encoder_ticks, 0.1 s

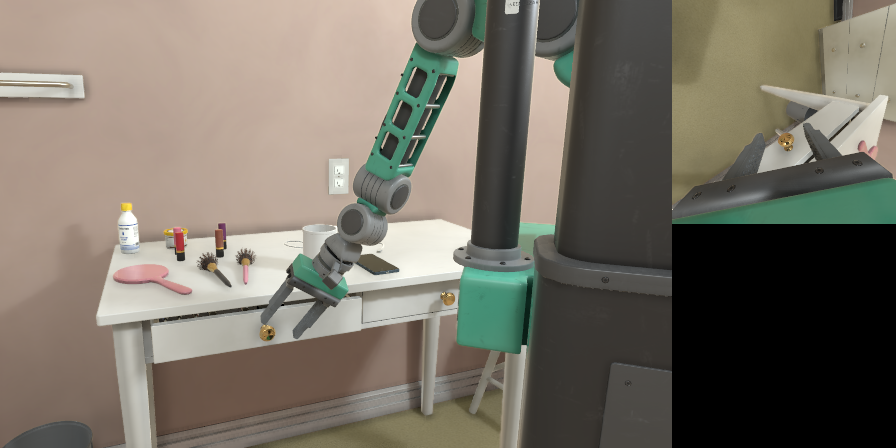R joints -67 40 30 91 -19 -13 -147, 174 544 721, -9 59 -80, -54 65 54, 65. Torso joints 541. Camera -627 146 1120, 92 33 -21, 34 -94 1
1286,2506,2394,3082,1831,1894,381,65,541

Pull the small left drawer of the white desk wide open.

1287,2535,2387,3051,1832,1904,383,65,541
